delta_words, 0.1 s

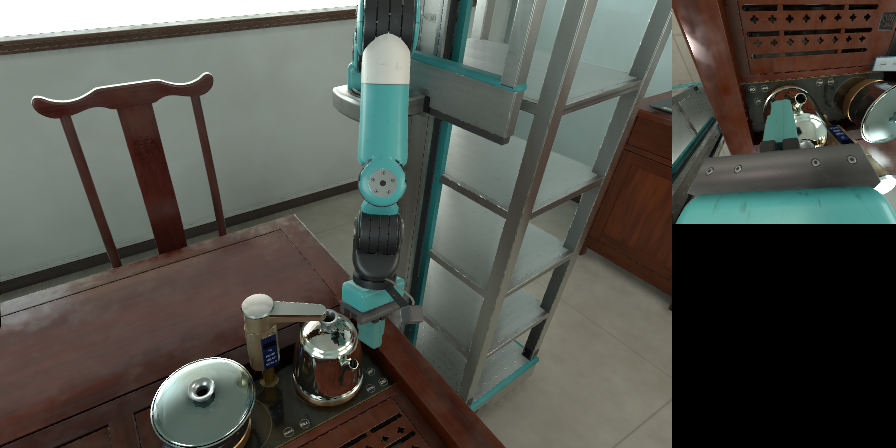R 60 573 494, -4 96 -28, -77 -20 -60, 0. Camera 714, 0 57 82, 100 -1 0

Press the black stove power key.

R right 11 down 17 away 5 tipaway 5 ccw 7 tipleft 3 open 1
